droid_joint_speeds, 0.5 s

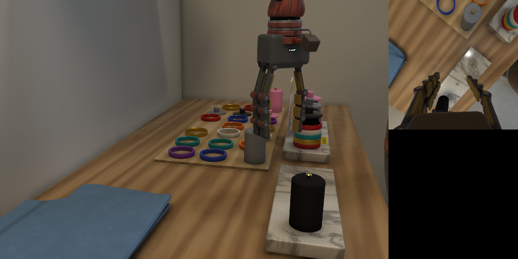R joints -27 11 37 99 2 32 80, 477 233 157, 0 2 -100, -82 -57 -1, 73. Torso joints 314. Base. Camera 506 1030 372, 17 -95 -27, -98 -18 -1

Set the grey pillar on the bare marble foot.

[0.54, 0.02, 0.04, 0.01, 0.01, -0.05, -1.78, 0.44, 0.000, 0.000, 0.000, 0.000]
